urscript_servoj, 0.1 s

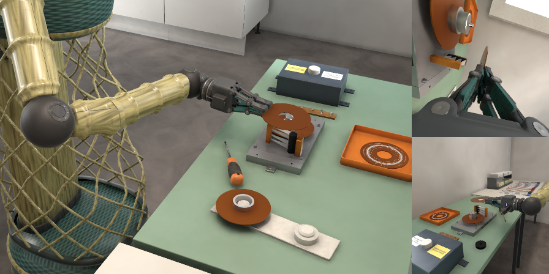R joints 43 39 95 115 -42 82 7, 722 -88 949, 99 -10 -5, 5 -1 100, 1. Torso joints 809. Camera 1088 -1362 1701, -32 78 -54, 92 40 3
servoj([0.7486, 0.6822, 1.6544, 2.0084, -0.7306, 1.4396, 0.1269])
rq_move(252)
set_torso([0.809])

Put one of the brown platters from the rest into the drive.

servoj([0.7642, 0.6298, 1.6163, 1.9751, -0.7505, 1.3532, 0.1326])
rq_move(254)
set_torso([0.808])
